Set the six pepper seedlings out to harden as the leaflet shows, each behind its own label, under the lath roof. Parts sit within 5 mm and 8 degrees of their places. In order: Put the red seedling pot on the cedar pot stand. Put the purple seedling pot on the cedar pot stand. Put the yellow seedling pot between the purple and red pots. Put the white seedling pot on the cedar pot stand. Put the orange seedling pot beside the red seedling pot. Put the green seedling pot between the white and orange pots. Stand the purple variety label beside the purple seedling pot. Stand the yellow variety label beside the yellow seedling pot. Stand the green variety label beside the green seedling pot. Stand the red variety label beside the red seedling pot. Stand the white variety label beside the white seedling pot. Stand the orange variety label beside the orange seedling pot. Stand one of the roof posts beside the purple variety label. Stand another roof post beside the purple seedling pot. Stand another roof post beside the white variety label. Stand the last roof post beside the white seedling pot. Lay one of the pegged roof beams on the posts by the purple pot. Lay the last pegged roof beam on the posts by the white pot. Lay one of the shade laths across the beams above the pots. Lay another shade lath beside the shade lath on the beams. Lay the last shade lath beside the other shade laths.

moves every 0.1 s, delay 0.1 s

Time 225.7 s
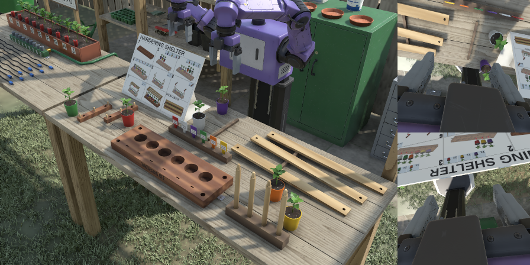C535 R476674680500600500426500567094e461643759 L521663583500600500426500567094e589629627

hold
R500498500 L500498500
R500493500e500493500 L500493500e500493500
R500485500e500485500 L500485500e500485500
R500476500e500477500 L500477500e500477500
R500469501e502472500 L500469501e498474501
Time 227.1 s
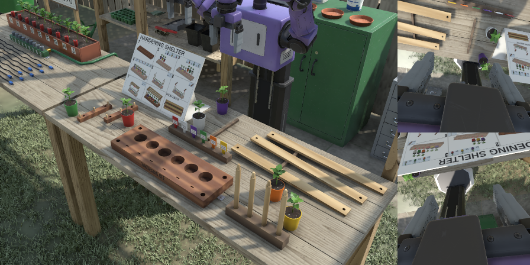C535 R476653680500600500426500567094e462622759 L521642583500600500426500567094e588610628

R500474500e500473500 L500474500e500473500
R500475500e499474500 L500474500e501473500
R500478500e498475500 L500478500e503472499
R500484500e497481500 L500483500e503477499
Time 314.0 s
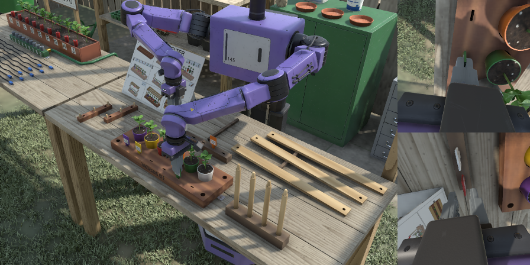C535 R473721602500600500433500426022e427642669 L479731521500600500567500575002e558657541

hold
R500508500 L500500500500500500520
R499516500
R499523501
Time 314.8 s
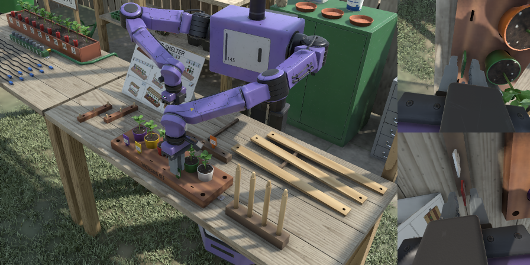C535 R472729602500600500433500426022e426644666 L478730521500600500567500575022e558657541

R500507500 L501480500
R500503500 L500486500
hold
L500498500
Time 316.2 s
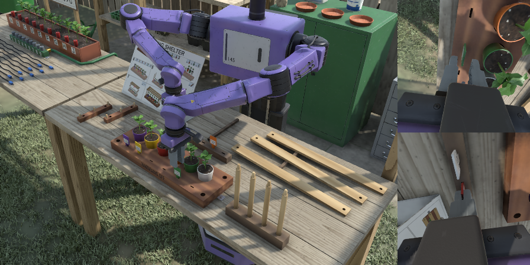C535 R472729602500600500433500426002e426644666 L479721521500600500567500575022e559652540

R493440479 L538447500e544466478
R489437466e505472485 L553455500e557468476
R483440451e507471472 L567470499e569475474
R480445441e508472462 L574484499e574483479
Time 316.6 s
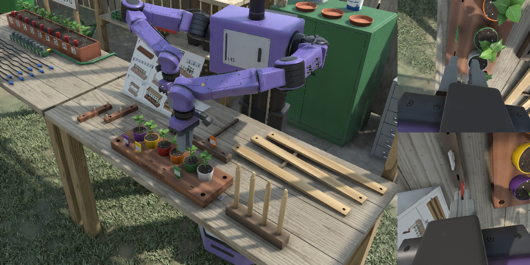C535 R470712597500600499433500426002e428637667 L488705521499600499567501575022e571642534

R477453434e511475455 L577496500e576491483
R476459430e513480450 L577504501e575497489
R475469427e515486446 L575509501e572502495
R474481425e517494443 L571510501e569505500
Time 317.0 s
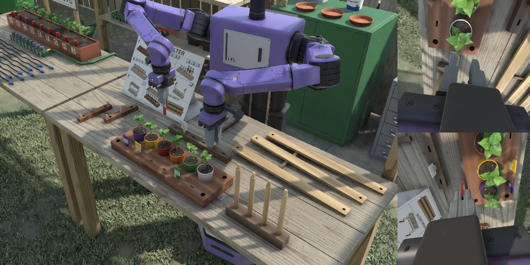C535 R463695577500600501433501426002e431629653 L512701521499600499567501575022e596637528

R474504428e517507442 L563510501e560507504
R476528435 L554509501e550509506
R482552452 L540507501
R487567468 L529505501
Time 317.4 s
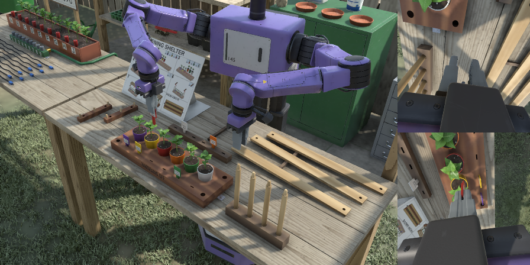C535 R456693553501600501433501426002e437629634 L534704522499600500567501575022e617639529

R492569485 L517503501
R496563494e499530489
R498549499e498526493
R499537501
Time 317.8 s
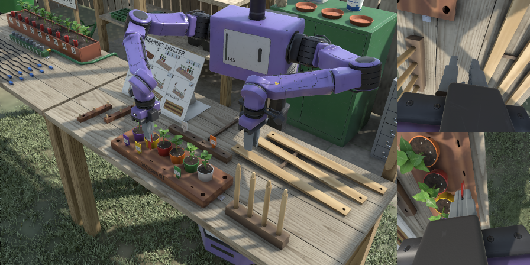C535 R453713544500600500433500426002e439639625 L541705522500600500566500575022e624641530

R499521501
R500511501
hold
hold
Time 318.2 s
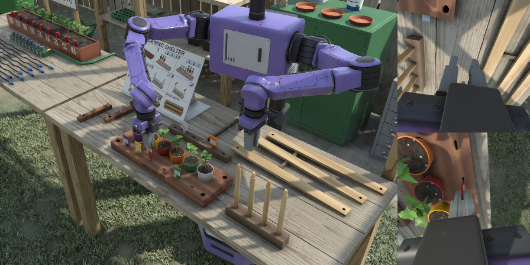C535 R452723544500600500433500426002e438644624 L541705522500600500567500575022e624641530

hold
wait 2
R500501500
R500503500
R500505500
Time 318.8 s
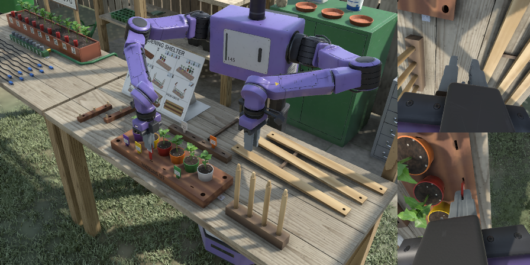C535 R452723545500600500433500426002e438644624 L541705522500600500567500575022e624641530

R500507500
R500507500
R501507500
R501507500
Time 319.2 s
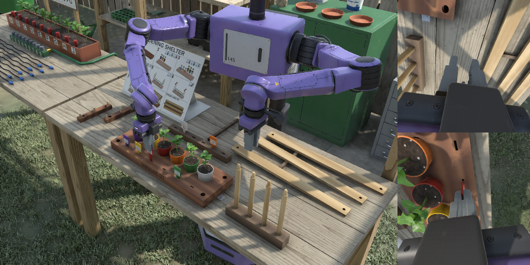C535 R452725544500600500433500426002e439645624 L541705522500600500567500575022e624641530

R500507500
R500508500
R500508500
R500508500
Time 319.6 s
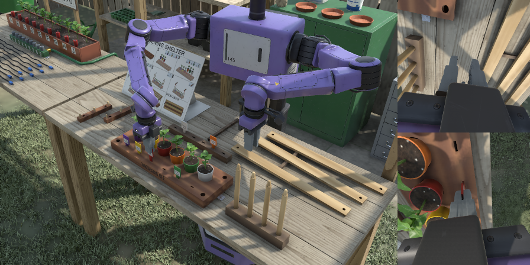C535 R452728544500600500433500426002e439646623 L541705522500600500567500575022e624641530

R500507500
R500507500
R500506500
hold
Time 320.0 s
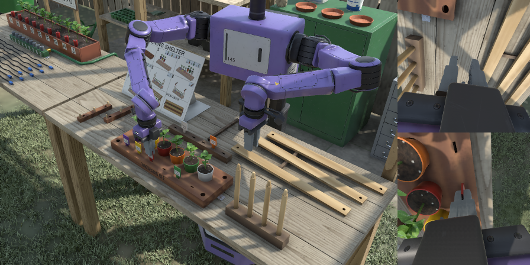C535 R452730544500600500433500426002e439647623 L541705522500600500567500575022e624641530

hold
hold
hold
R500500501500500500520 L493502509
L484504519
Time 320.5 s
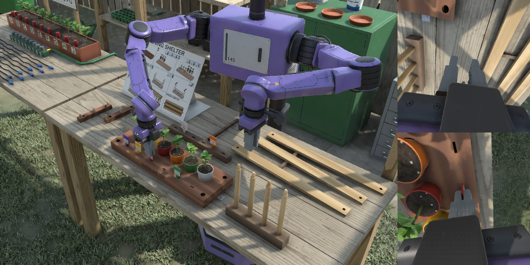C535 R452731544500600500433500426003e439647623 L541705522500600500567500575022e624641530

L471507535
R500499500 L462509547e459494493
R500491500 L455511556e447494494
R499481500 L452512560e441496496
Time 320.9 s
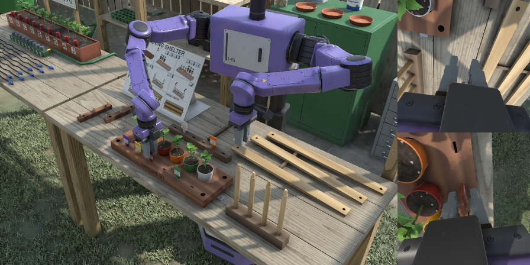C535 R452731544500600500433500426022e439647623 L532708533500600500567500575022e617639529

R496467503 L451513561e437497500
R490458508 L451512561e434498505
R476456519 L451513561e432500510
R461460531 L450512562e432501515
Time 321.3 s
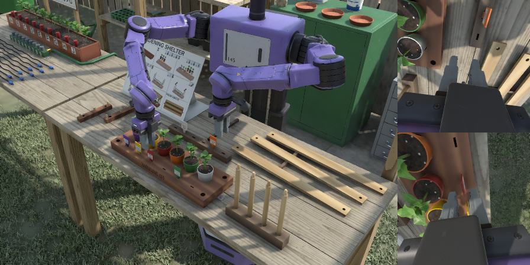C535 R451720546500600500433500426022e438643625 L516712552501600500567500575022e596638528

R449471542 L449512562e431503521
R444481548 L449512562e433506526
R448489555 L451512560e436508531
R454491561 L454512557e442508534
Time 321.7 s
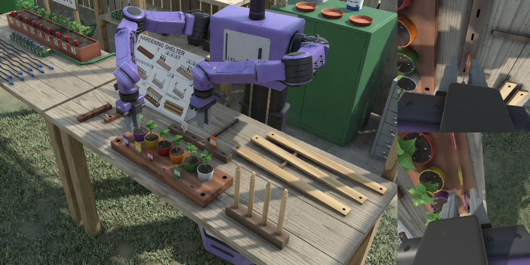C535 R435711559500600499433499426022e432639639 L499716572501600500567500575022e573638534

R463492567 L459510550e450509534
R470492571 L466509543e459510531
R477492572 L474506533
R483493569 L481504523
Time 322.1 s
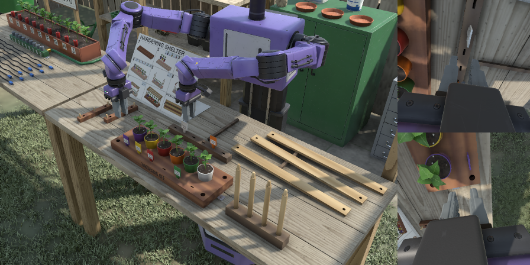C535 R422708580500600499433499426022e427640661 L486720589501600500567499575022e556641545

R488494562 L489502513
R492495552
R495496540
R497497529
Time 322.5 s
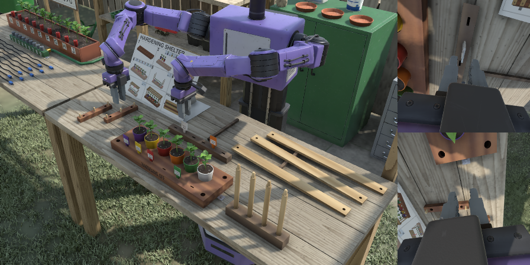C535 R417706600500600499433499426022e429646682 L482721594500600500567500575022e550642550

R498499517 L500500499
hold
hold
hold
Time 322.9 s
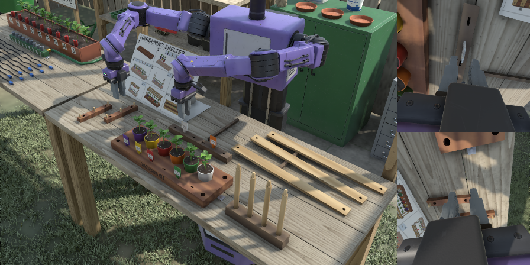C535 R417705606500600499433500426022e430649689 L482721593500600500567500575022e550642550

L500507500
L500515501500501500500
L500523501
L500526501e497516501
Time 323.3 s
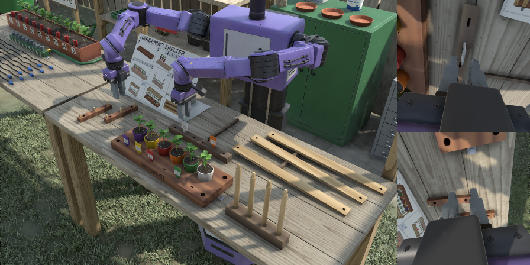C535 R417705606500600500433500426022e430649689 L482723594500600500567500574022e550643550

L500523500e497515501
L500519500e498515500
L500511500e499509500
L500507500e500504500
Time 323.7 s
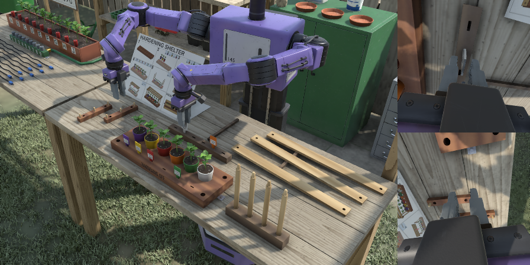C535 R417705606500600500433500426022e430649689 L482731594500600500567500574022e549648550

hold
L500501500
hold
L500500500501500500478
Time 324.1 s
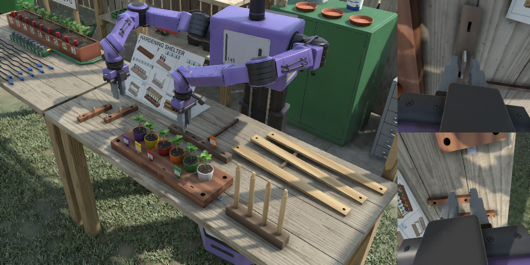C535 R417705606500600500433500426022e430650689 L482732594500600500567500574022e549649550

hold
hold
hold
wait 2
L500490500
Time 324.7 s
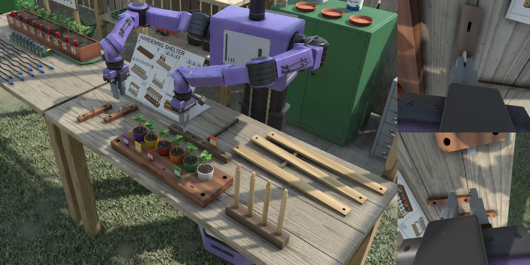C535 R417705606500600500433500426022e430650689 L482732594500600501567499574002e549649550

L501479500
L501463497e505479497
R502500499 L502452491e510473494
R511501496 L503444477e517473488
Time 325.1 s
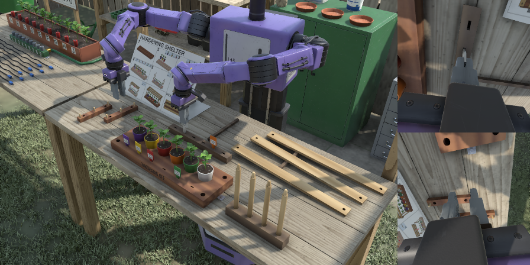C535 R417705606500600500433500426022e430649689 L482727593500600501567499574002e550646550

R523502491 L504441462e524472484
R541503483 L506445447e530476480
R555504476 L507452436e532482479
R566506472e493488470 L508461429e532489479
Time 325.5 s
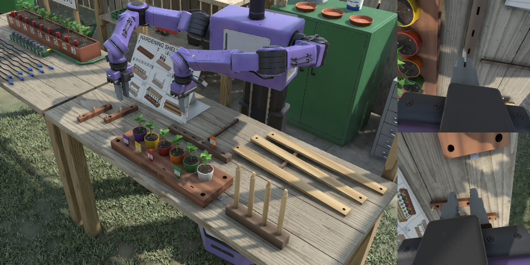C535 R422706604500600500433500426022e430648687 L483708584500600501567499574002e557637545

R571506471 L509467426e530494481
R572507470 L509471424e527495484
R572506470 L508474424e525499486
R572506470 L508475423e520500489
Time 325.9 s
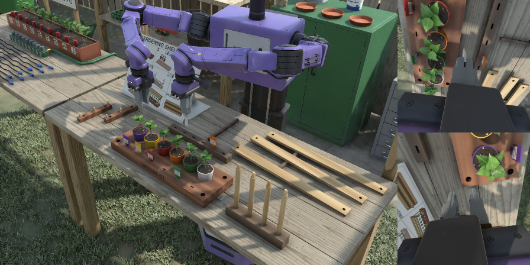C535 R445708594499600500433500426022e428643676 L486696560500600501567499574002e567634538

R573506470 L509479422499499500500e515503491
R573506469 L509487421e511506493
R573507469 L509499422e506512494
R573506469 L508520428e502521494
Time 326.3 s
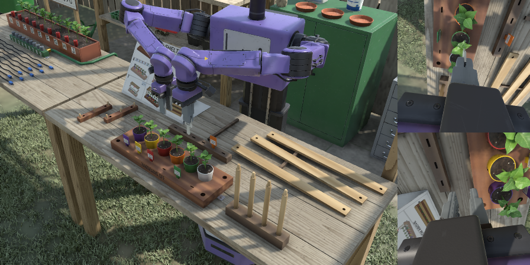C535 R468710585499600500433500426022e428637656 L489689535500600501567499574002e573634535

R573507469 L507540438e499529494
R571507470 L505558455e497536494
R567509472 L503567471
R559512476e535501446 L501566486
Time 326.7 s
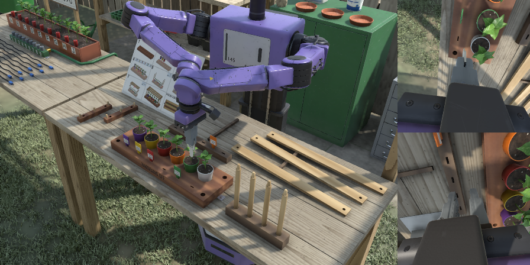C535 R492713575499600500433500426022e437632633 L492698513500600502567499575002e573642533

R548515480e530507457 L499559495499500501500
R533518486e521511470 L499546500
R519517491e513511481 L499533502
R509512496 L499519501
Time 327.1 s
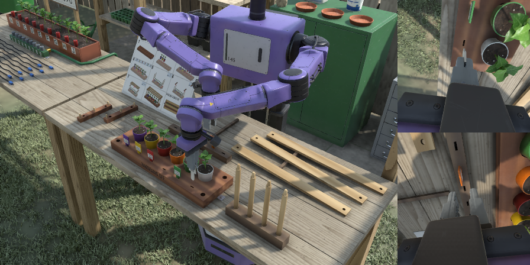C535 R509717568499600500433500426022e447633617 L492718509500600501567499575002e572653533

R503506498 L499509501
R501502499500500500500
hold
R500500500
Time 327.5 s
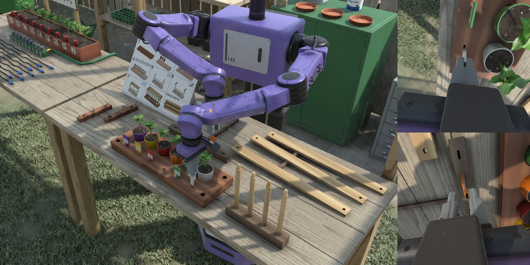C535 R511721567500600500433500426022e449635614 L492723509499600501567500575002e571655533

hold
L500501501
L499502501
L499504501
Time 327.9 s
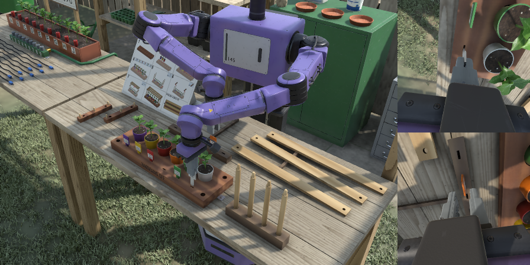C535 R511721567500600500433500426022e449635614 L492723509499600501567500575002e571655533

L499505501
L500506500
L500507500
L500507500
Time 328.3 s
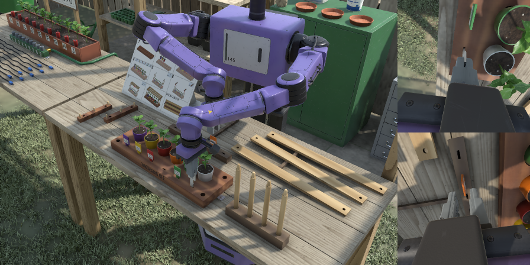C535 R511721567500600500433500426022e449635614 L491725509500600501567500575002e571656533

L500508501
L500507501
L500508501
L500507500
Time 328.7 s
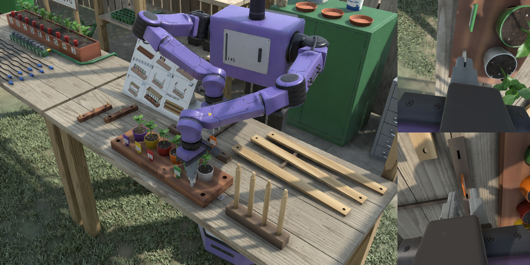C535 R511721567500600500433500426022e449635614 L491727509500600501567500575002e571657533

L500508500
L500507500
L500508500
L500506500
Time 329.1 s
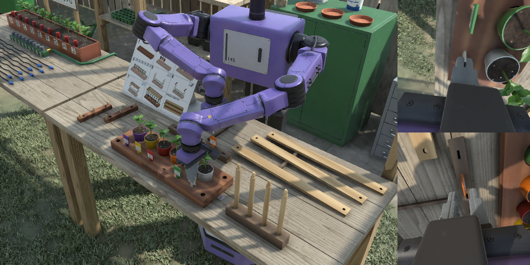C535 R511721567500600500433500426022e449635614 L491730509500600501567500575002e570658534

hold
hold
hold
R500508501 L500500500500500500520
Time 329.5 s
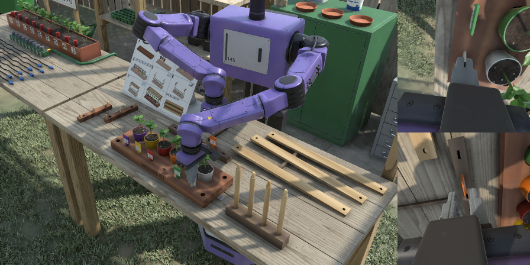C535 R511721567500600500433500426022e449635614 L491731509499600501567500575002e570659534

R500516501
R500524501
R500526500e501516494 L500499500
R500523500 L500492500
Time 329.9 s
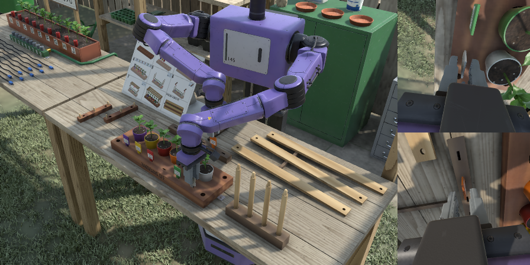C535 R511726567500600500433500426022e449637613 L491731509499600501567500575022e570659534

R500518500 L500484500
R500511500 L500479500
R500506500 L501480501
L501486501
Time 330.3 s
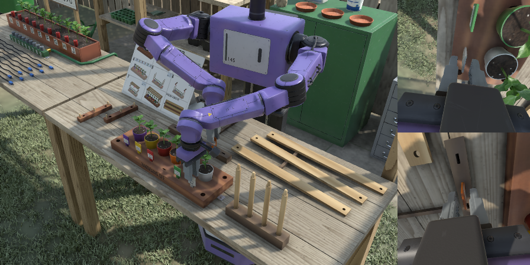C535 R511732567500600500433500426022e449641612 L491726509499600501567500575022e571657533

hold
hold
R501500500500499500478
hold
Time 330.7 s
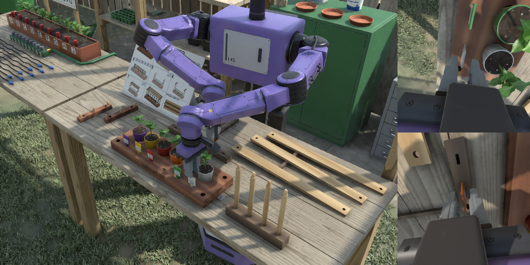C535 R511732567500600500433500426021e449641612 L492724509499600501567500575022e571655533

hold
hold
hold
hold
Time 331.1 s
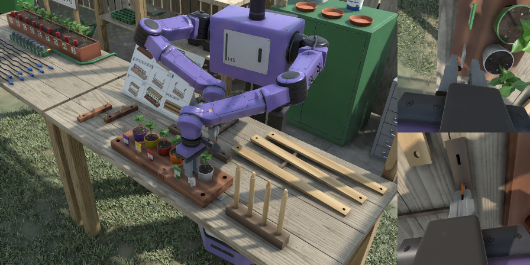C535 R511732567500600500434500425002e450641612 L492724509499600501567500575022e571655533

hold
hold
R500490500 L504488497500502500514
R499479500 L510476494500503500500e511492494
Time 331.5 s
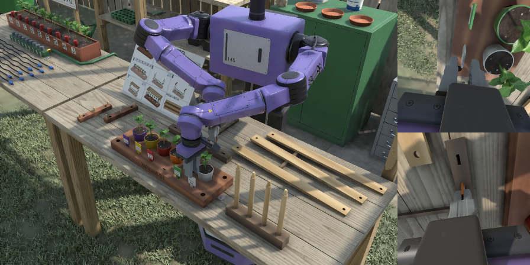C535 R511732567500600500434500425002e450641612 L492724509499600501567500575022e571655533

R497462498e496480510 L522459484500506500500
R494451496e494477514 L535450477500508500500
R484441488e493475518 L547445468500510500500
R473437480e492475520 L553444465500511499500
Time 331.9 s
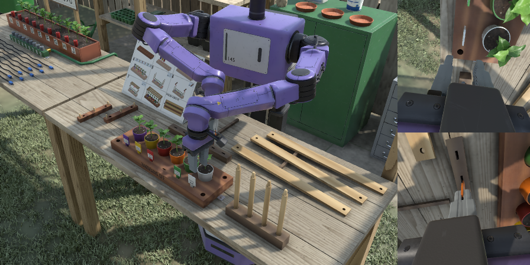C535 R510720567500600500434500425002e449636614 L499711504499600500571500570036e577651530

R461439471e492480519 L554446463500511499500
R453445466e494485516 L553450464500511499500
R447453461e496492510 L548458467500510499500
R443459458500501500500e499496504 L543468471500508499500
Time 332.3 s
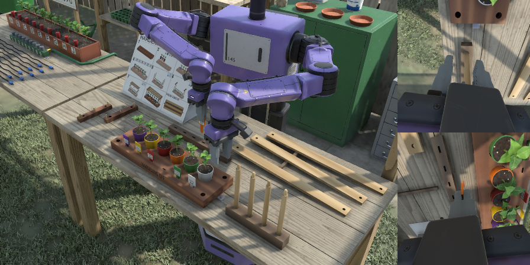C535 R498700557500600500434500425002e446629620 L516694493499600500580500561036e591644527

R440469455e501503497 L533484478500506499500
R438482455 L522498485
R441506457 L512504492500502500500
R447531462
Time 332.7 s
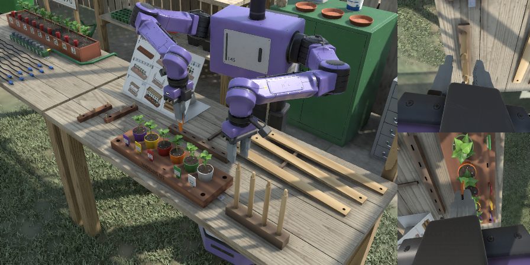C535 R479690543501600501433501426002e446629620 L527688486500600500583500555036e599642527

R461554472e501537484 L501502499
R475566482
R488567492
R496560497
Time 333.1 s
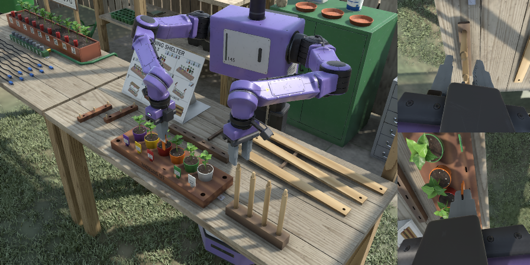C535 R466706533501600501433501426002e447639615 L528689485500600500584500555036e600642527

R500547499
R501534500e499519499
R500520500e499514499
Re499506501
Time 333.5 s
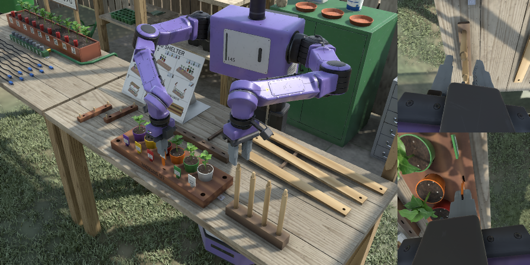C535 R466721533500600500433500426002e447646613 L528689485500600500584500555036e600642527

hold
hold
hold
R501500500
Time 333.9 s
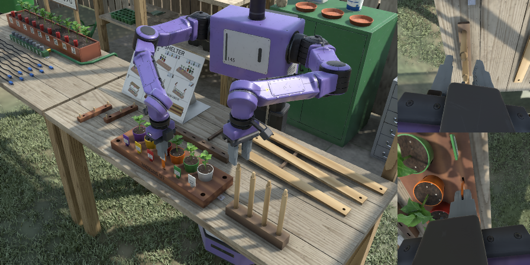C535 R465723533500600500433500426002e447648613 L528689485500600500584500555036e600642527

hold
R500502500
R500503500
R500505500
R500506500
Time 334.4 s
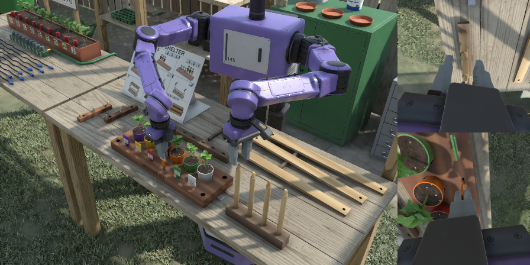C535 R465723533500600500433500426002e447648612 L528689485500600500584500555036e600642527

R500507500
R500508500
R501508500
R501508500
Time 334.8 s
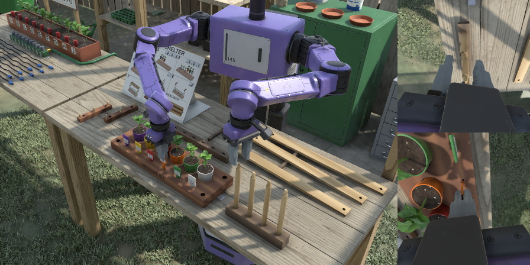C535 R465726533500600500433500426002e448649612 L528689485500600500584500555036e600642527

R500507501
R500507501
R500507501
R500508500
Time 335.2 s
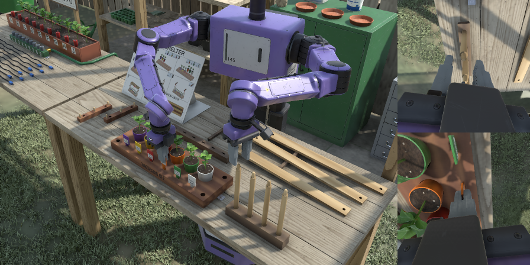C535 R466728533500600500433500426002e448650612 L528689485500600500584500555036e600642527

R500508500
R500506500
hold
hold
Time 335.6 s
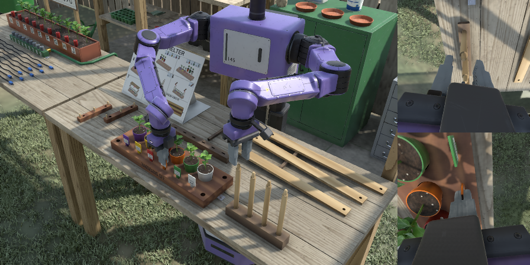C535 R466731533500600500433500426002e448651611 L528689485500600500584500555036e600642527

hold
R500500500500500500520 L500512501
L500525501
L500540501
